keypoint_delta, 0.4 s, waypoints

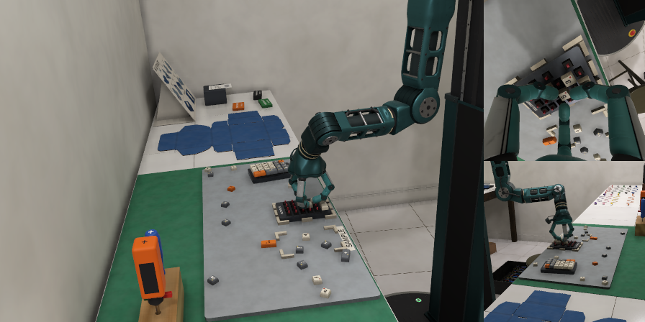R 122 625 1128, 0 100 0, 56 0 -83, 22, tips 0 -19 136, 16 9 137, -17 10 137. Base. Camera 663, -4 39 92, 100 9 0

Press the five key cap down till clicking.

R500494500497500504503500496t500500501i501501500m500500500 B500500500
